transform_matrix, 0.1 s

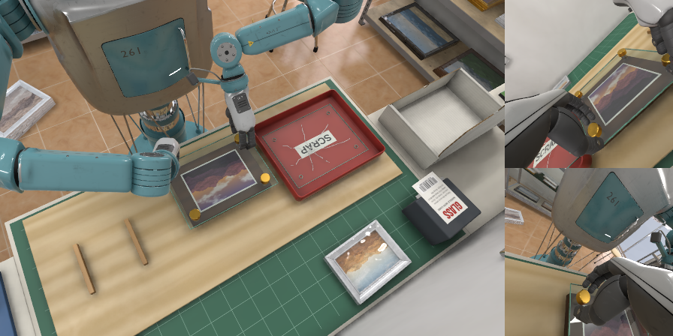R 398 -81 65, 0 0 -100, -84 54 0, 34, tips 15 22 124, 24 71 125, 7 71 125. L 397 109 65, -1 -1 -100, -100 2 1, 34, tips 15 -22 125, 23 -72 126, 7 -71 126. Base. Camera 770 -123 768, -36 28 -89, 51 86 6
right matrix: -0.543 -0.839 0.002 0.398 -0.839 0.543 0.003 -0.081 -0.004 0.000 -1.000 0.065; gripper: 0.034; thumb: 0.015 0.022 0.124; index: 0.024 0.071 0.125; middle: 0.007 0.071 0.125
left matrix: -0.025 -1.000 -0.010 0.397 -1.000 0.025 -0.007 0.109 0.008 0.010 -1.000 0.065; gripper: 0.034; thumb: 0.015 -0.022 0.125; index: 0.023 -0.072 0.126; middle: 0.007 -0.071 0.126
base: 0.000 0.000 0.000

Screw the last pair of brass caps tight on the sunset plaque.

right matrix: -0.094 -0.996 0.003 0.398 -0.996 0.094 -0.004 -0.081 0.004 -0.003 -1.000 0.066; gripper: 0.035; thumb: 0.015 0.021 0.124; index: 0.024 0.072 0.125
left matrix: 0.432 -0.902 -0.008 0.396 -0.902 -0.432 -0.003 0.109 -0.001 0.009 -1.000 0.064; middle: 0.007 -0.072 0.125
